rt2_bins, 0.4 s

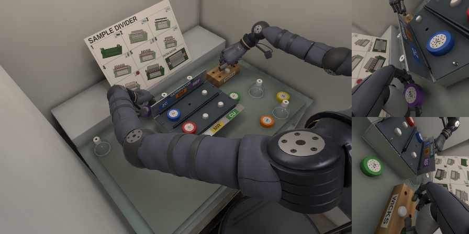R 677 -122 82, 36 2 -93, -5 100 0, 23, tips 16 20 106, 17 73 108, 7 43 74, -10 40 66, -21 39 60. L 655 315 67, 13 5 -99, -38 92 0, 49, tips 15 -11 124, 23 -75 125, 6 -76 125, -10 -41 58, -21 -40 53. Base. Camera 18 456 836, 55 -24 -80, -48 -88 -6

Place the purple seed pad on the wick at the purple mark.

0 131 126 126 128 126 129 193 128 128 128 128 128 128 128 128 128 128 128 128 128 128 128 137 84 180 128 128 108 163 128 127 128 128 128 128 128 128 128 128 128 128 128 128 127 128 128 128
